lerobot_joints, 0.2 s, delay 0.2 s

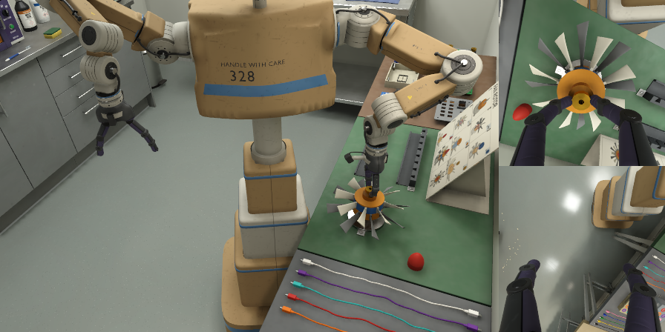R joints -15 131 20 133 -61 28 63, 271 -385 1167, 0 0 -100, 0 100 0, 126, tips 0 -74 146, 0 74 147. L joints 72 52 -107 129 -72 -28 164, 227 303 916, 0 0 -100, -100 1 0, 24, tips 0 20 146, 0 -21 146. Torso joints 638. Base. Camera 1166 -28 1809, -77 -3 -63, 2 100 -8
{"right_j1.pos": -14.9, "right_j2.pos": 131.3, "right_j3.pos": 19.9, "right_j4.pos": 132.8, "right_j5.pos": -60.7, "right_j6.pos": 28.0, "right_j7.pos": 63.2, "right_grip.pos": 100, "right_thumb_x.pos": 0.0, "right_thumb_y.pos": -74.4, "right_thumb_z.pos": 146.1, "right_index_x.pos": 0.0, "right_index_y.pos": 73.6, "right_index_z.pos": 146.7, "left_j1.pos": 72.4, "left_j2.pos": 51.9, "left_j3.pos": -107.4, "left_j4.pos": 129.0, "left_j5.pos": -71.6, "left_j6.pos": -28.2, "left_j7.pos": 163.9, "left_grip.pos": 19, "left_thumb_x.pos": 0.0, "left_thumb_y.pos": 19.7, "left_thumb_z.pos": 146.0, "left_index_x.pos": 0.0, "left_index_y.pos": -20.8, "left_index_z.pos": 146.4, "t1.pos": 638.5, "forward.pos": 0.0, "left.pos": 0.0, "turn_left.pos": 0.0}

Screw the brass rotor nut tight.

{"right_j1.pos": -14.8, "right_j2.pos": 131.3, "right_j3.pos": 19.9, "right_j4.pos": 132.8, "right_j5.pos": -60.7, "right_j6.pos": 28.1, "right_j7.pos": 63.1, "right_grip.pos": 100, "right_thumb_x.pos": 0.0, "right_thumb_y.pos": -74.4, "right_thumb_z.pos": 146.1, "right_index_x.pos": 0.0, "right_index_y.pos": 73.6, "right_index_z.pos": 146.8, "left_j1.pos": 73.8, "left_j2.pos": 51.6, "left_j3.pos": -109.4, "left_j4.pos": 129.0, "left_j5.pos": -70.5, "left_j6.pos": -27.9, "left_j7.pos": 141.4, "left_grip.pos": 6, "left_thumb_x.pos": 0.0, "left_thumb_y.pos": 5.5, "left_thumb_z.pos": 140.8, "left_index_x.pos": 0.0, "left_index_y.pos": 1.2, "left_index_z.pos": 138.4, "t1.pos": 638.1, "forward.pos": 0.0, "left.pos": 0.0, "turn_left.pos": 0.0}
